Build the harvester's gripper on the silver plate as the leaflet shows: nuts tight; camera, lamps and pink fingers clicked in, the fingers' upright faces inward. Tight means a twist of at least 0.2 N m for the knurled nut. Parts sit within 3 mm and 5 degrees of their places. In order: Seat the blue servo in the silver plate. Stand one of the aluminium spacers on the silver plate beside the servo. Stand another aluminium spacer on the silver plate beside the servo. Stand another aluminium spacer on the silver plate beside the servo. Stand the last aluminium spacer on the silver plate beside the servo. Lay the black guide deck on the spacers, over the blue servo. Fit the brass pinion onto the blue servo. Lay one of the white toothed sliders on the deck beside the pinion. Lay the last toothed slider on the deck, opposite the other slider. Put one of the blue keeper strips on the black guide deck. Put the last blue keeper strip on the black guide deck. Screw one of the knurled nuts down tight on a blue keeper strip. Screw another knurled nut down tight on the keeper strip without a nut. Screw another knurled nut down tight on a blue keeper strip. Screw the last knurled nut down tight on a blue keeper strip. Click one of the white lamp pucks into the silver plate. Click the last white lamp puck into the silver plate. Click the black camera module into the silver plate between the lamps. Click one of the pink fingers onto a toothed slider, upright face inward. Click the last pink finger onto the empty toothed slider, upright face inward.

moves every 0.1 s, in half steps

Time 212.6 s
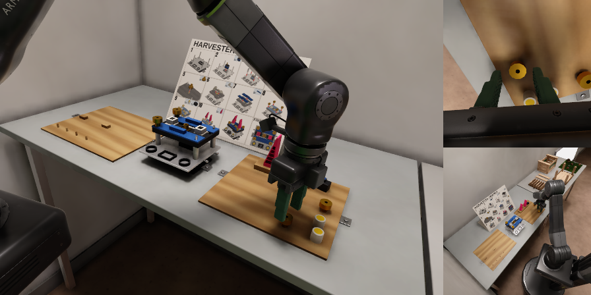C529 R542593357500600500573500569043e478468353

R498500501500500500500
R496498499
hold
hold
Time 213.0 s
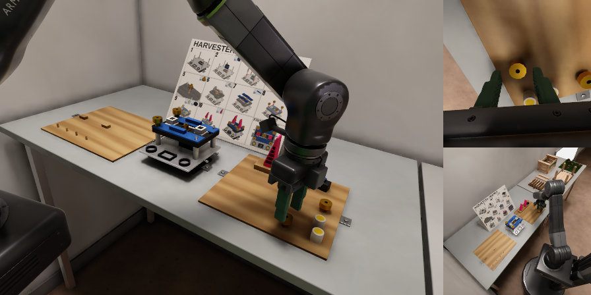C529 R542593357500600500573500569043e478468353

hold
R498498501
hold
R498498501
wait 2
R498508499
R498518499
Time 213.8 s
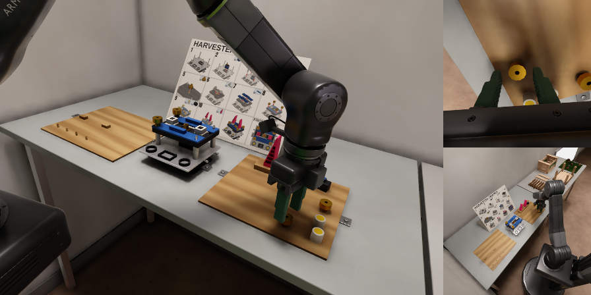C529 R542595357500600500573500569043e478468353

R498522499
R498520499
R498514499
R498506499
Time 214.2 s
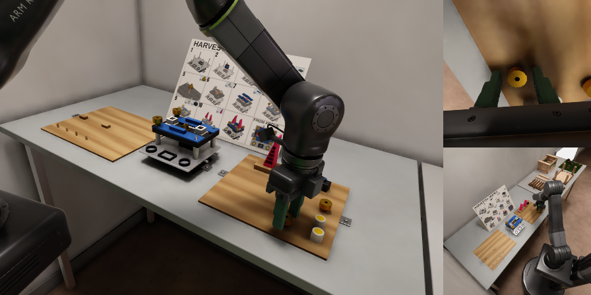C529 R542599357500600500573500569043e480470354

R498500499
R498498499500500500460
R498498499500500500460
R498498499501500498460
R498498499501500498460
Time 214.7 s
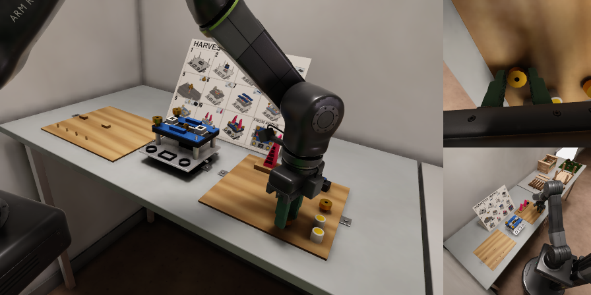C529 R542599357500600500573500569025e480470354

hold
R498498499
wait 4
R494482506500496500500
R489468515500492500500
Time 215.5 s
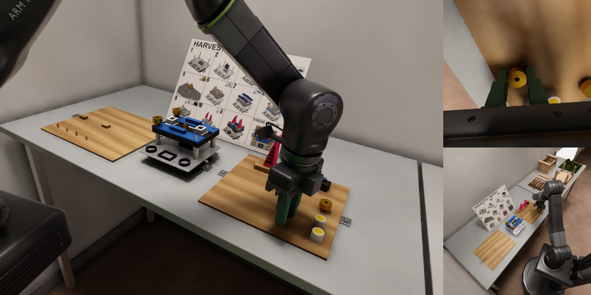C529 R541597358501600500571499570024e479470354

R478462531500482500500
R468464545499470502500
R459462561499460502500
R455462572500454500500
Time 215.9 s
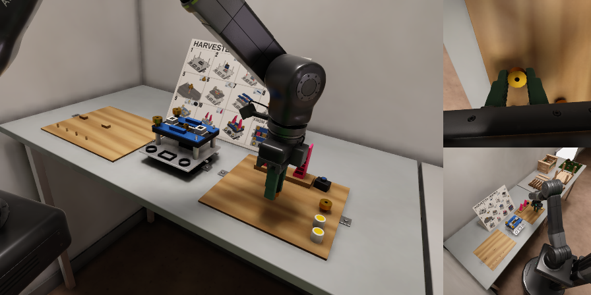C529 R534589369500600500553500585024e472464358

R448462580500446500500
R445462586500440500500
R444462589502438501500
R443464591502438501500
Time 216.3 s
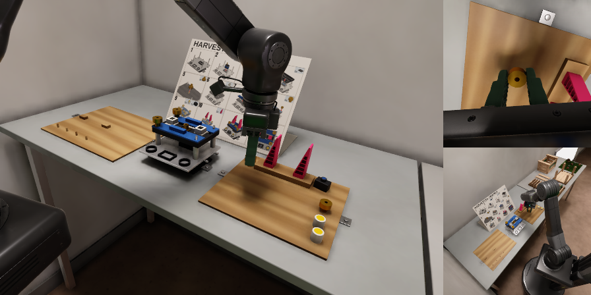C529 R523581388500600500511500599024e461458365

R443466591502438501500
R443468591500440500500
R444470588500444500500
R448476580502448501500
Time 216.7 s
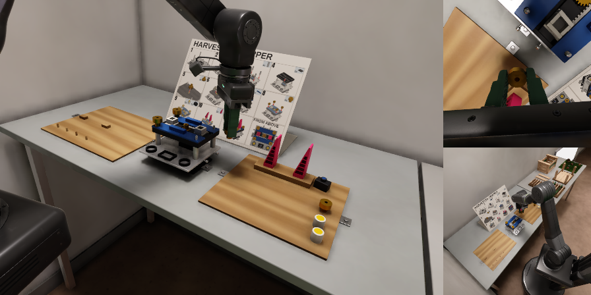C529 R511575407500600500467500595024e451455372

R453482571502454501500
R460486563500462500500
R468494551500474500500
R474504536502486501500
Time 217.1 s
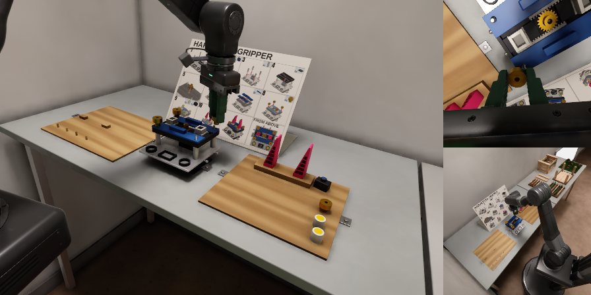C529 R504573420500600500445500584024e446455378

R486504519502494501500
hold
hold
hold
hold
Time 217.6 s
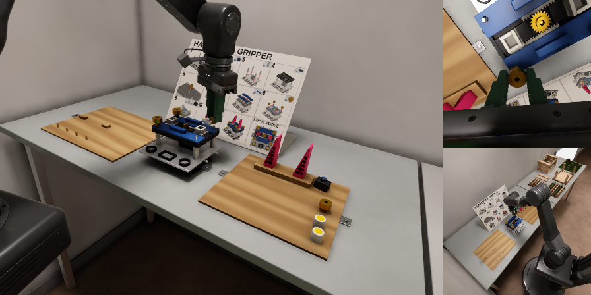C529 R503574422500600500444500583024e445456379

hold
R499500498
R499502498
R499506498
R498510499
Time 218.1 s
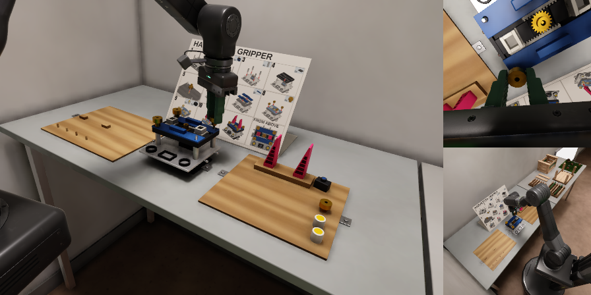C529 R503575421500600500444500583024e446456379

R498510499
R498508499
hold
hold
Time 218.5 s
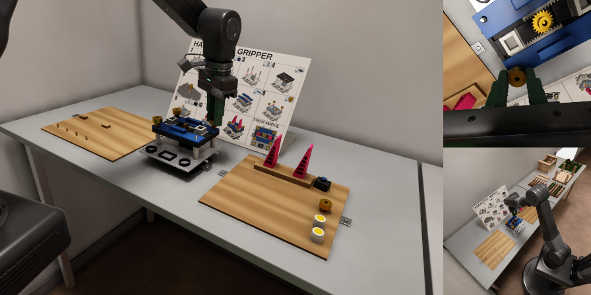C529 R503576421500600500444500583024e446457380

R496500499500546500500
R496500499500592500500
R496500499500610500500
R496500499500612500500
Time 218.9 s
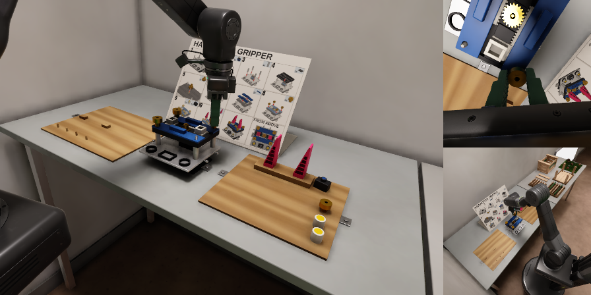C529 R503576421500600500504500600024e446457380

R496500499500614500500
R496500499500614500500
R496500499500612500500
R496500499500612500500
